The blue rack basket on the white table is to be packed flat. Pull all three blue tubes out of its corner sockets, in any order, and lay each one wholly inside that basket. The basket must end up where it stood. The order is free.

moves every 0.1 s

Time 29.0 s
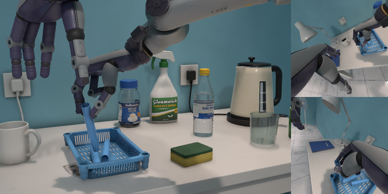C510 R468536408474593475408484537013t517536636i524566637m506565637r489528571 L467509365499600500573501432106t517512636i528385637m506384638r482384634

R504507501517493494500
R503507502517492494500
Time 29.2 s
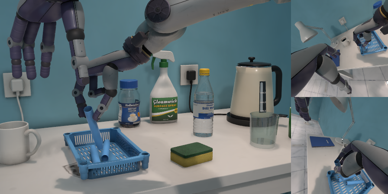C510 R470538409479597487406484530013t517536636i524566637m505565637r489528571 L467509365499600500573501432106t517512636i528385637m505384638r482384634

R504508504517492494500
R505510505517493494500
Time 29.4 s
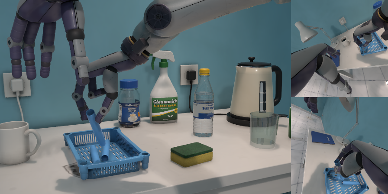C510 R471539410484599498404485522013t517536636i524566637m505565637r489528571 L467509365499600500573500432106t517512636i528385637m505384638r482384634

R506511507517493495500
R506512508516493495500
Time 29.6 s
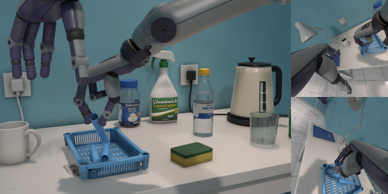C510 R472542412488599510402487515013t517536636i524566637m505565637r489528571 L467509365500600500573500432106t517512636i528385637m505384638r482384634

R506513509517492494500
R506514510517492494500
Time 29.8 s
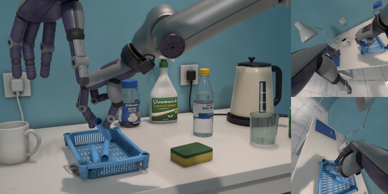C510 R473545415491597522401490507013t517536636i524566637m506565637r489528571 L467509365500600500573501432106t517512636i528385637m506384638r482384634

R508515512516493494500
R508515513517492494500
